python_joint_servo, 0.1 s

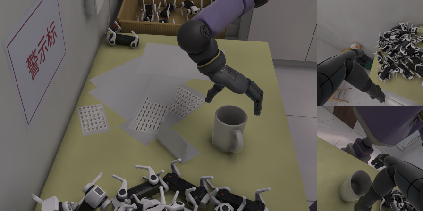R joints 11 55 -15 101 94 -98 -98, 313 -356 130, -3 4 -100, -49 87 5, 83, tips 17 -19 100, 26 100 102, 7 100 102. L joints 68 5 -59 105 28 -114 67, 477 -7 341, 0 0 -100, -100 0 0, 83, tips 17 11 104, 26 -92 107, 7 -92 107. Torso joints 394. Camera 914 69 716, -50 -58 -64, -77 64 2
right.servo_j([0.187, 0.957, -0.262, 1.766, 1.641, -1.715, -1.709])
right.gripper.move(0.083)
right.move_thumb(0.017, -0.019, 0.100)
right.move_index(0.026, 0.100, 0.102)
right.move_middle(0.007, 0.100, 0.102)
left.servo_j([1.190, 0.090, -1.025, 1.840, 0.490, -1.982, 1.171])
left.gripper.move(0.083)
left.move_thumb(0.017, 0.011, 0.104)
left.move_index(0.026, -0.092, 0.107)
left.move_middle(0.007, -0.092, 0.107)
torso.move(0.394)

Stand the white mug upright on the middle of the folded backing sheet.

right.servo_j([0.179, 0.927, -0.291, 1.703, 1.596, -1.688, -1.771])
right.move_thumb(0.016, -0.019, 0.100)
